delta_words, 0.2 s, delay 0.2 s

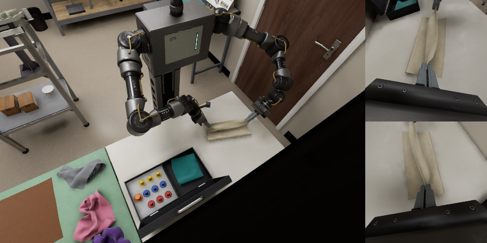R 195 934 585, 65 74 -17, 18 -38 -91, 2. L 444 941 637, -66 63 -40, -19 37 91, 2. Base. Camera 1835, 4 84 55, 100 -5 0

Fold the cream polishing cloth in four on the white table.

R right 3 up 36 near 22 tipaway 2 close 2 L right 6 up 36 near 22 tipaway 2 tipleft 1 close 2 B500500500
